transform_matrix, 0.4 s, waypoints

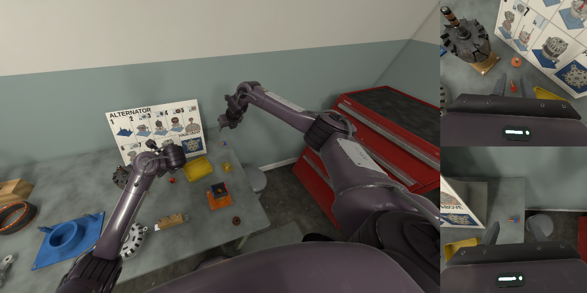R 698 -226 146, 43 6 -90, 12 -99 0, 62. L 552 113 129, 51 36 -78, 60 -80 2, 30. Base. Camera 132 -9 658, 64 -21 -74, -30 -95 1
right matrix: 0.893 0.123 0.433 0.698 0.110 -0.992 0.056 -0.226 0.436 -0.002 -0.900 0.146; gripper: 0.062
left matrix: 0.622 0.598 0.506 0.552 0.479 -0.802 0.358 0.113 0.620 0.020 -0.784 0.129; gripper: 0.030
base: 0.000 0.000 0.000

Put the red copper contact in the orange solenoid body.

right matrix: 0.894 0.124 0.432 0.698 0.110 -0.992 0.056 -0.226 0.435 -0.003 -0.900 0.146
left matrix: 0.485 0.843 0.234 0.554 0.761 -0.538 0.362 0.107 0.431 0.002 -0.902 0.049
